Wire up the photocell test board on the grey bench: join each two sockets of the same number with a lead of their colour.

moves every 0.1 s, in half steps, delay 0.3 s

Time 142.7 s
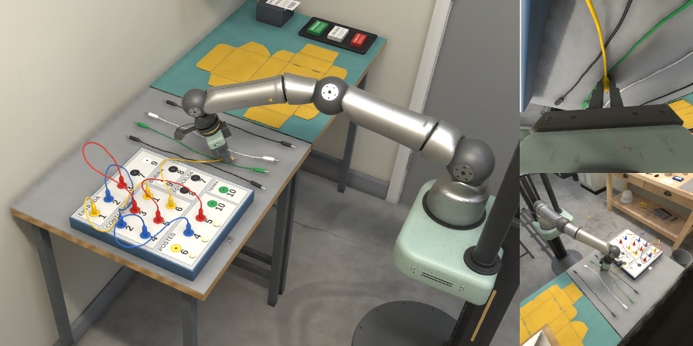C542 R497821615538592510475500597011e562749598

R474430420495516527500
R470432409494520532500
R468434403495522534500
R468436403497522533500
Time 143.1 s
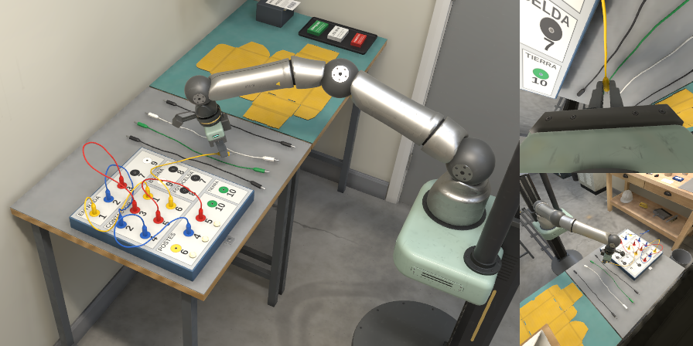C542 R493806604527596505482499598011e566737599

R468442401497520535500
R464456396499518534500
R461470393501518534500
R457482390502516535500
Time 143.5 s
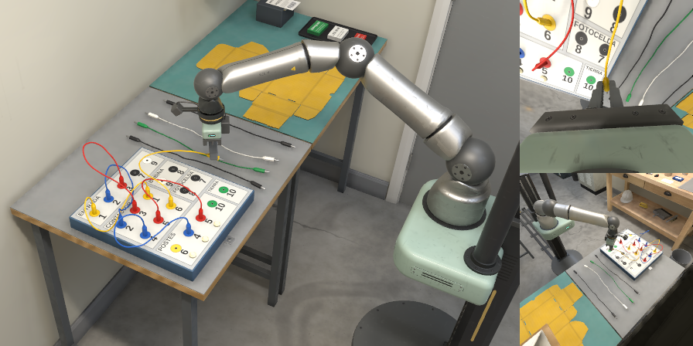C542 R486792583502600501499499600011e572721598

R457486390502514535500
R457488390504516535500
R456488391505516534500
R457488390507516533500
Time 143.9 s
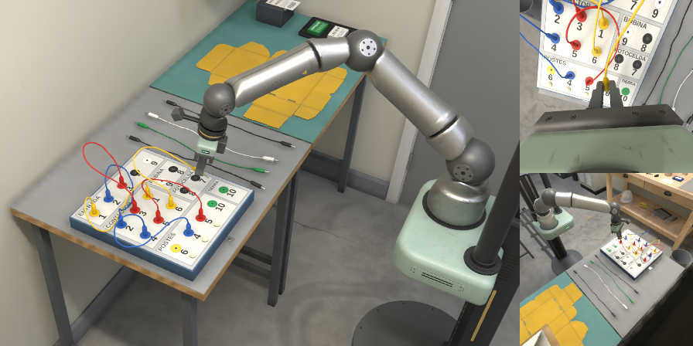C542 R477786559476597503512500599011e574710589

R459490394508516535500
R467500410509514537500
R476510432511510537500
R491528461511506538500
